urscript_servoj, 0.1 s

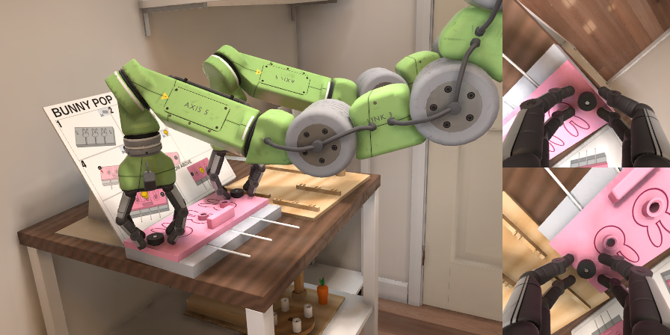R joints -28 35 20 55 125 141 107, 572 65 51, 0 0 -100, 69 72 0, 35, tips 19 -25 147, 18 26 147, -18 25 146, -18 -25 146. L joints 12 17 44 50 56 -143 -91, 584 308 50, 0 0 -100, 71 71 0, 34, tips 18 25 146, 18 -25 147, -18 -25 146, -18 25 146. Torso joints 735. Base. Camera 29 862 396, 51 -81 -30, -86 -51 -7
servoj([-0.4899, 0.6078, 0.3516, 0.9529, 2.1891, 2.4615, 1.8687]) # right
rq_move(184) # right
set_thumb([0.019, -0.025, 0.147]) # right
set_index([0.018, 0.026, 0.147]) # right
set_middle([-0.018, 0.025, 0.146]) # right
set_ring([-0.018, -0.025, 0.146]) # right
servoj([0.2134, 0.2933, 0.7681, 0.8729, 0.9799, -2.4959, -1.5905]) # left
rq_move(186) # left
set_thumb([0.018, 0.025, 0.146]) # left
set_index([0.018, -0.025, 0.147]) # left
set_middle([-0.018, -0.025, 0.146]) # left
set_ring([-0.018, 0.025, 0.146]) # left
set_torso([0.735])
set_base([0.000, 0.000, 0.0000])

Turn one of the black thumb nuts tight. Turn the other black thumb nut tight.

servoj([-0.4865, 0.6023, 0.3868, 0.9071, 2.2065, 2.4355, 1.5534]) # right
rq_move(185) # right
set_thumb([0.018, -0.025, 0.147]) # right
set_middle([-0.018, 0.025, 0.147]) # right
set_ring([-0.018, -0.026, 0.146]) # right
servoj([0.2100, 0.2797, 0.8405, 0.7796, 0.9307, -2.4314, -1.1699]) # left
set_thumb([0.019, 0.026, 0.147]) # left
set_index([0.018, -0.026, 0.147]) # left
set_middle([-0.018, -0.026, 0.146]) # left
set_base([0.000, 0.000, -0.0006])
